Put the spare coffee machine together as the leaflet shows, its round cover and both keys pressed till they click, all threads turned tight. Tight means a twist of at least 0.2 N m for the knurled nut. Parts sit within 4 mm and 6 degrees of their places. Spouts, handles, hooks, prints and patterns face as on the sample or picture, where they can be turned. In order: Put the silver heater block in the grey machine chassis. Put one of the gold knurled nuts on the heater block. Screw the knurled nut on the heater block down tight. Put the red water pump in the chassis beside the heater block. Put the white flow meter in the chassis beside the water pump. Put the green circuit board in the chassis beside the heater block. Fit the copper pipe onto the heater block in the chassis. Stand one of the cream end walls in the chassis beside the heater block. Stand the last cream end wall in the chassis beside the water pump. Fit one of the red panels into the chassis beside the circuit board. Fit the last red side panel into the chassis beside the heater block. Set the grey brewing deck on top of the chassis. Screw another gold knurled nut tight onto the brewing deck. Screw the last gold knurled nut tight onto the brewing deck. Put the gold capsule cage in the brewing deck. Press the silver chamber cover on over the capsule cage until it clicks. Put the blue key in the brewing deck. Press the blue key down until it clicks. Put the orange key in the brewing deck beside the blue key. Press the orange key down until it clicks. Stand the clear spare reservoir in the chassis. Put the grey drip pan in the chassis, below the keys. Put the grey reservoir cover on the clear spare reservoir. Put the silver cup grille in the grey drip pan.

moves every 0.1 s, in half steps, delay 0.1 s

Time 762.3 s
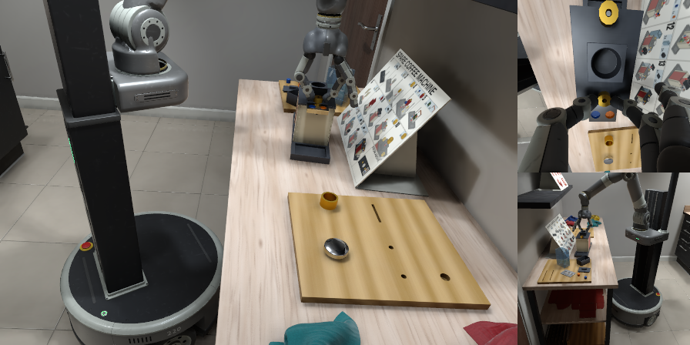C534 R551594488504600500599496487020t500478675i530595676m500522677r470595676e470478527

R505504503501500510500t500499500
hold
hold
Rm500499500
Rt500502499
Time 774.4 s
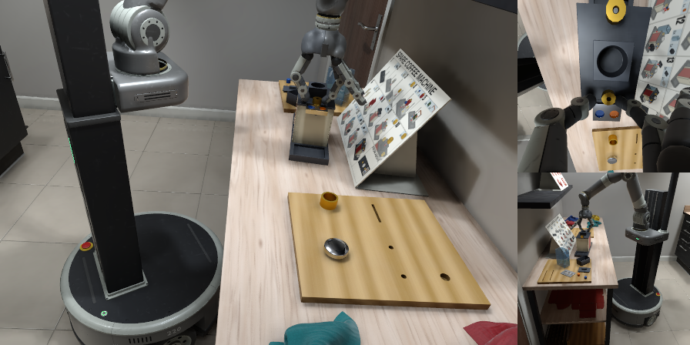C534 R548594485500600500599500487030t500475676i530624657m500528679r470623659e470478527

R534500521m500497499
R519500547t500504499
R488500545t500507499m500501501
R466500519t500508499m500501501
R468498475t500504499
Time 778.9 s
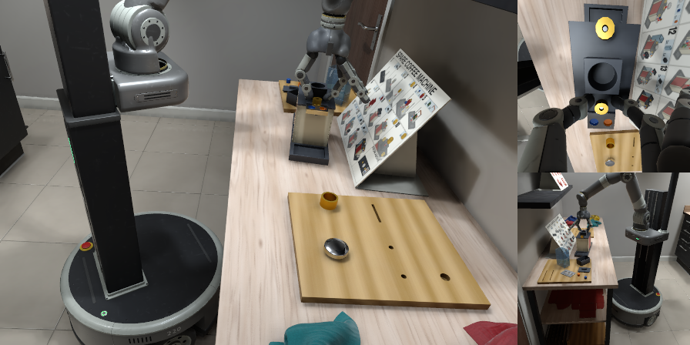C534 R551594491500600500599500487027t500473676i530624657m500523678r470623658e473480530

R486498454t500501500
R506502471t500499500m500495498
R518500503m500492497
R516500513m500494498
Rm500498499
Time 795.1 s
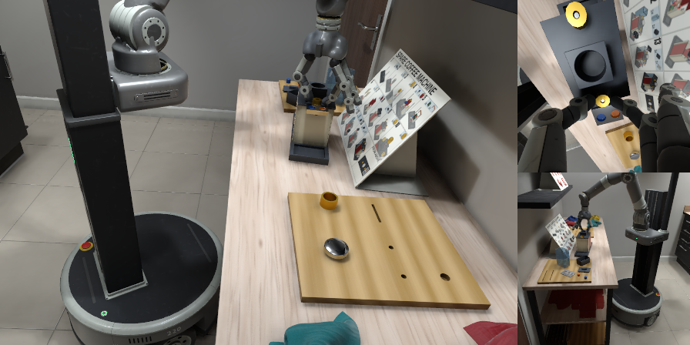C534 R551595487504600498590495457026t500473674i530603673m500522677r470597676e472481533

R501498502t500496501
R500492500
R500486500i500503498m500501500r500504498
R500482500t500501500i500511492m500502500r500513492
R500486500i500512492r500519488
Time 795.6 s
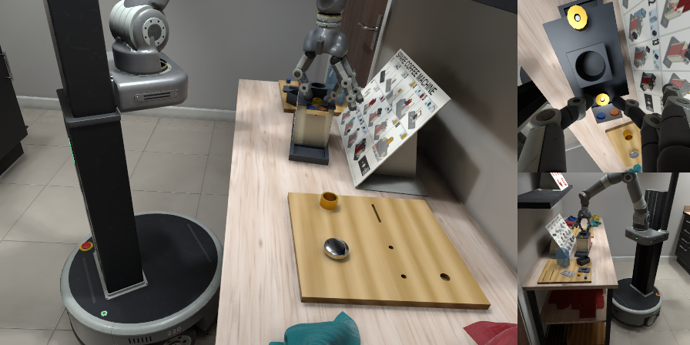C534 R551593487504600498590495458032t500470675i530607671m500525678r470601673e471481532

Rt500501501i500511492r500518488
Ri500510492r500513491
Ri500506495r500507494
Ri500505495
Ri500503497r500503497
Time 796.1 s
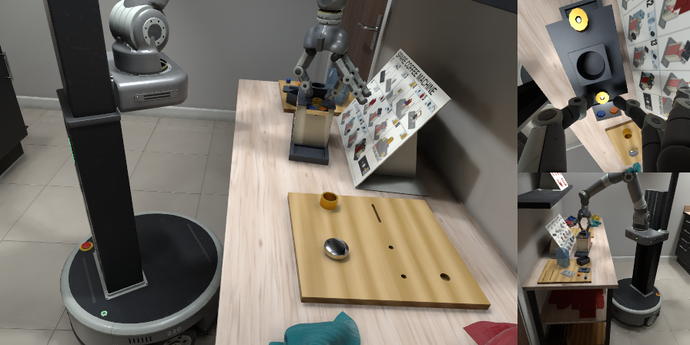C534 R551592487504600498590495458033t500471676i530622659m500527678r470621660e470480532

Ri500503497r500505496
Ri500503497
hold
Ri500505496r500501499
hold
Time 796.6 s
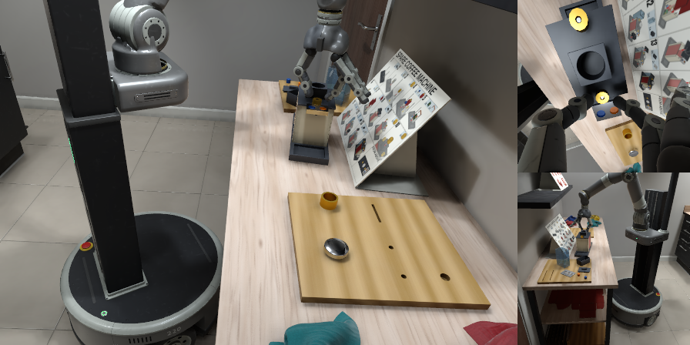C534 R551592487504600498590495458033t500471676i530620661m500527678r470625657e470480532

hold
R495492491t500492500i500501499m500509500
R490484477500498500500t500483500m500517500
R477490449500492500500t500481500m500519500
R466500421500488500500t500486500m500513500
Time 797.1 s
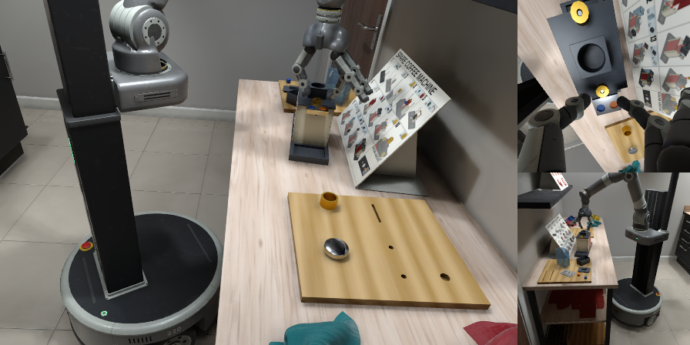C534 R549590483504600498591495459052t500462676i530625657m500537678r470625657e469479531

R465508401500486500500
R467516391501486502500e529502457
R480526388500486503500e551518464
R496534392498486501500e564526458
R510542396500488500500e570534450
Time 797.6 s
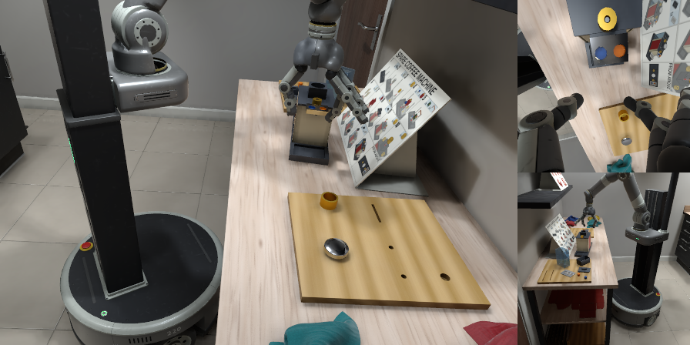C534 R542594455503600499596497472071t500452676i530625657m500546678r470625657e475479518

R520548398499488498500e575542443
R529552399499488498500e574550439
R536554400499490498500
R535554409499490498500
R533550422499490498500
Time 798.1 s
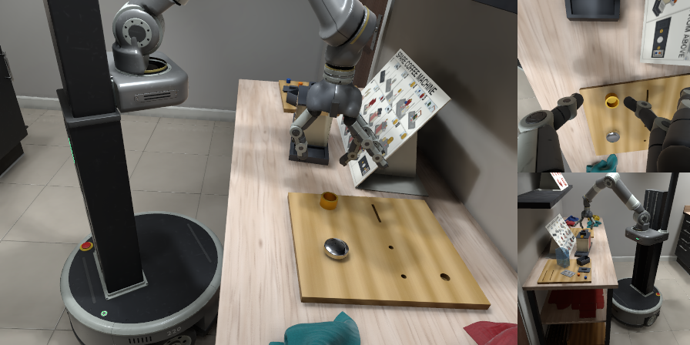C534 R548608426503600500599497483072t500452676i530625657m500546678r470625657e496492501

R522542446
R513534473499498498500
R508518491
hold
hold
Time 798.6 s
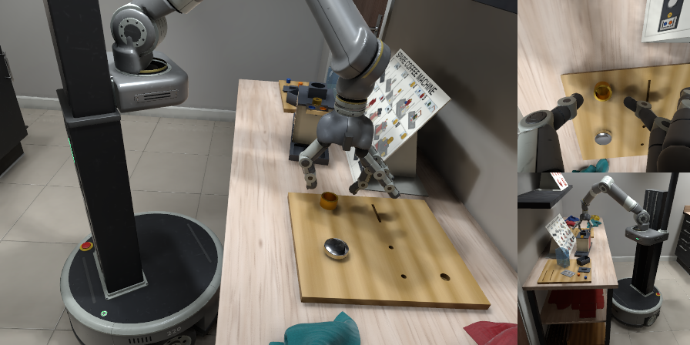C534 R553618416503600500599497487072t500452676i530625657m500546678r470625657e505502489

R498498501499500498500
hold
R500500500
hold
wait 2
R500510500t500507500m500493500
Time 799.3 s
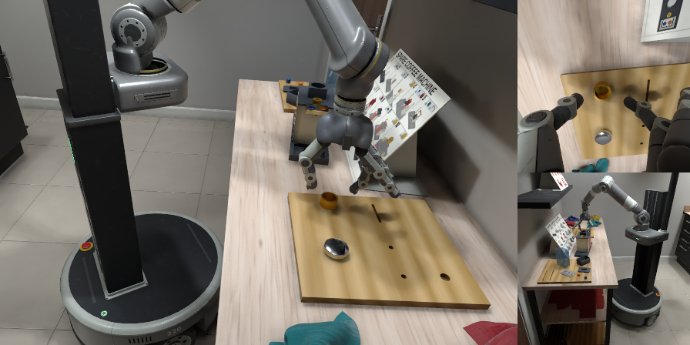C534 R553617416504600500599496487072t500452676i530625657m500546678r470625657e505501490

R500520500t500512500m500488500
R500528500t500512500m500488500
R501530502t500512500m500488500
R501526502t500513500m500488500
R500520500t500503499m500497499r500499501
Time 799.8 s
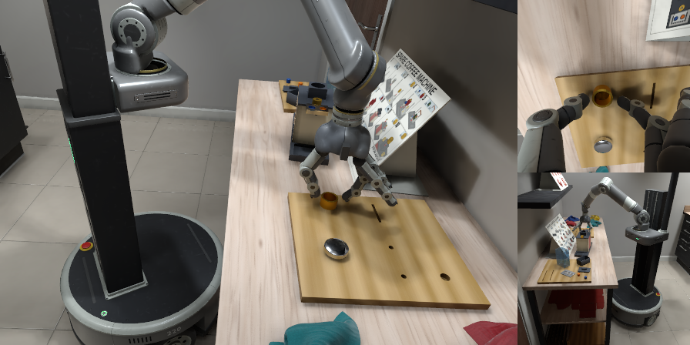C534 R553624416503600500599497487045t500464676i530625657m500533678r470625657e506504489

Rt500508498i500496503m500489497r500496503
R500502500t500513496i500493506m500481494r500493506
Rt500517495i500493506m500476492r500493506
Ri500492506m500479493r500492506
Ri500492506r500492506
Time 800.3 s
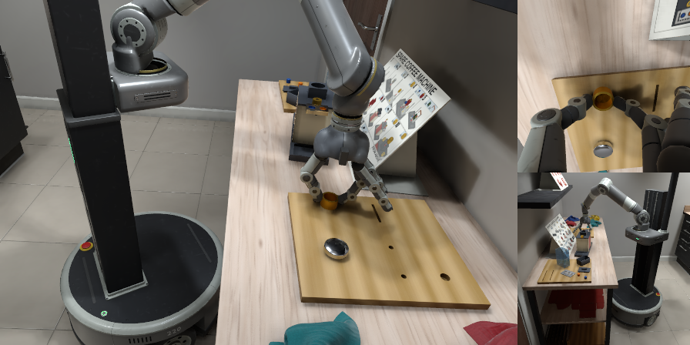C534 R553626416503600500599496487032t500470675i530618662m500526677r470618662e507505488

Ri500492506r500492506
Ri500492505m500479493r500492505
Ri500492505r500492505
Ri500492505r500492505
Ri500492505r500492504
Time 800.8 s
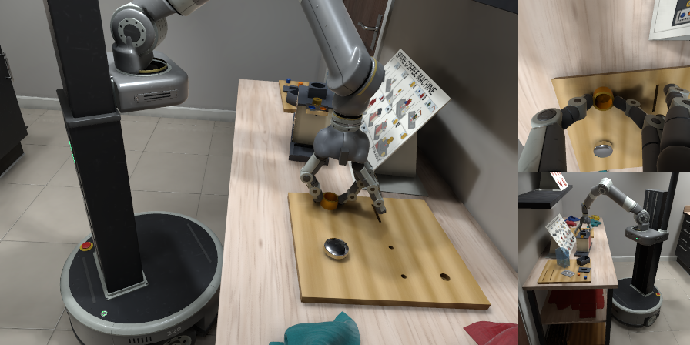C534 R553626416504600500599496487032t500471675i530606671m500526677r470606671e507505488

hold
hold
R500484500i500499500r500495502
R500466506
R499446527e482472531
